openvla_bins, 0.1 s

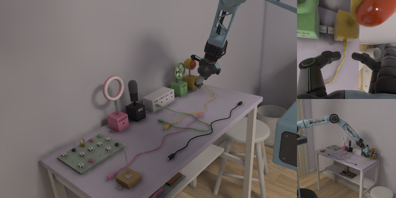R 296 -95 1562, -4 53 85, 62 -65 44, 29, tips 0 -27 157, 30 112 167, 0 25 160, -30 111 167. Camera 625, -9 -91 -40

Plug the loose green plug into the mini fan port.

120 132 112 125 130 131 42 128 131 127 128 131 125 128 127 128 128 132 125
